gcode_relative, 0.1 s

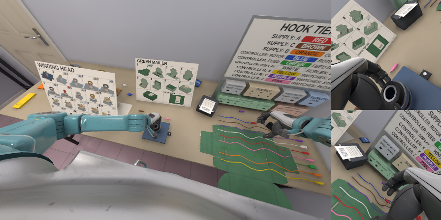R 419 -352 222, 0 0 -100, 100 0 0, 57, tips 15 11 124, 24 83 125, 6 83 125. L 383 148 79, -1 0 -100, -98 20 1, 46, tips 15 -17 125, 24 -77 125, 6 -77 125. Base. Head 14 55. Camera 105 18 668, 56 14 -82, 24 -97 0

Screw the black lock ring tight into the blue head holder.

T1 G91 G1 X0.0 Y0.0 Z0.0 A0.0 B0.0 C0.0 S57.7
T2 G91 G1 X-0.7 Y-0.5 Z0.5 A-0.1 B-0.2 C7.1 S42.0
T2 M100 (thumb) 0.0 -1.6 0.1
T2 M100 (index) -0.9 -3.3 0.1
T2 M100 (middle) 0.0 -2.3 0.1
